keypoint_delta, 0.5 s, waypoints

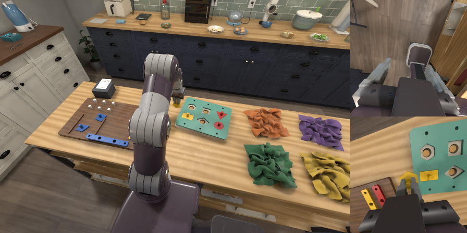R 13 619 612, 7 98 20, 95 0 -32, 15. L -416 566 -226, 0 100 0, 21 0 98, 94. Base. Head -78 51. Camera 752, 0 78 62, 100 0 0

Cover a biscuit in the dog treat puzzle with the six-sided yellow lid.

R593537542509499498496499502 L500500500501500500501500500 B500500500
